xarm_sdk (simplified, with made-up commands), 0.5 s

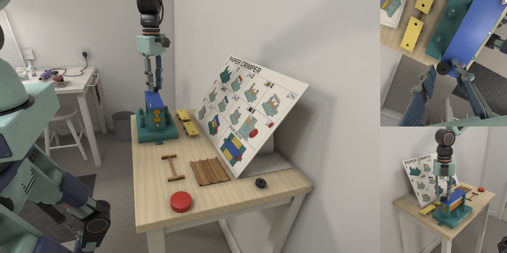R 407 289 155, 0 0 -100, -73 -68 0, 36. Base. Camera 329 -490 399, 25 84 -49, 96 -27 2
arm.set_servo_cartesian([407.2, 288.8, 154.7, -180.0, -0.2, -46.8])
arm.set_gripper_position(225)
base.move(0.0, 0.0, 0.0)

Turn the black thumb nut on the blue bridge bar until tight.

arm.set_servo_cartesian([408.2, 288.8, 154.0, -179.9, -0.2, -30.1])
arm.set_gripper_position(133)
base.move(-0.1, 0.0, 0.0)
